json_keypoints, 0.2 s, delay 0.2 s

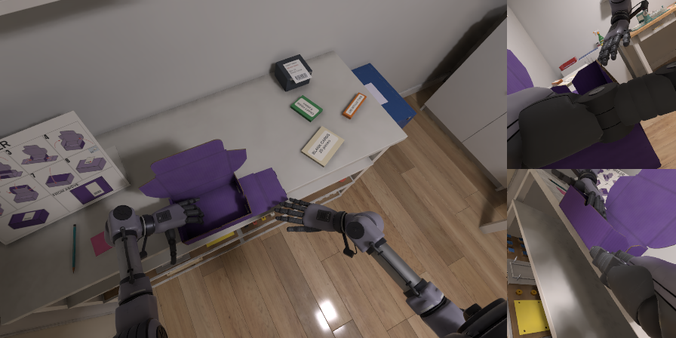R 306 -251 814, 17 19 -97, 67 70 26, 29, tips 56 104 74, 30 143 97, 5 153 102, -20 145 98, -44 120 88. L 463 88 823, -10 -37 -92, -4 93 -36, 71, tips 120 3 40, 24 -81 126, 5 -84 123, -14 -83 121, -42 -113 95. Base. Camera 215 -25 1662, 38 -18 -91, -42 -91 0
{"right": {"points": [285.0, -274.5, 929.9, 289.5, -268.4, 807.7, 322.3, -234.4, 820.4], "thumb": [55.6, 104.1, 74.0], "index": [30.3, 142.8, 96.6], "middle": [5.0, 153.1, 102.2], "ring": [-20.1, 144.5, 97.8], "little": [-43.8, 120.1, 88.1]}, "left": {"points": [475.7, 132.1, 933.7, 461.3, 130.3, 806.3, 465.3, 45.9, 839.3], "thumb": [119.9, 3.5, 40.0], "index": [23.5, -80.5, 125.5], "middle": [5.0, -83.9, 122.9], "ring": [-14.0, -83.0, 120.9], "little": [-42.3, -113.5, 94.9]}, "base": [0.0, 0.0, 0.000]}

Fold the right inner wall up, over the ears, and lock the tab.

{"right": {"points": [269.0, -269.5, 886.8, 274.4, -264.4, 764.5, 311.7, -234.6, 777.4], "thumb": [56.4, 103.6, 74.3], "index": [30.4, 142.8, 96.6], "ring": [-20.3, 144.6, 97.6], "little": [-44.4, 122.8, 84.6]}, "left": {"points": [474.4, 129.5, 927.3, 458.1, 130.0, 800.2, 462.9, 45.9, 830.9], "thumb": [120.1, 3.6, 40.2], "index": [23.9, -79.6, 125.6], "middle": [5.0, -82.5, 124.0], "ring": [-14.2, -80.3, 122.0], "little": [-42.1, -114.6, 93.6]}, "base": [-0.1, 0.0, 0.000]}
